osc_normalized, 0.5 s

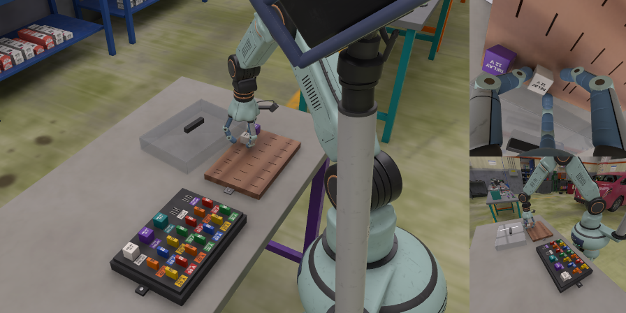R 414 -274 38, -1 1 -100, 0 100 1, 45, tips 0 -33 147, 25 14 146, -26 15 146. Base. Camera -170 766 904, 40 -68 -62, -86 -51 0

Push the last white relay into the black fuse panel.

[0.000, 0.000, 0.000, 0.000, 0.000, 0.000, 0.50, 0.000, 0.000, 0.000, -0.041, -0.028, 0.000, 0.032, -0.014, 0.000, 0.000, 0.000, 0.000]
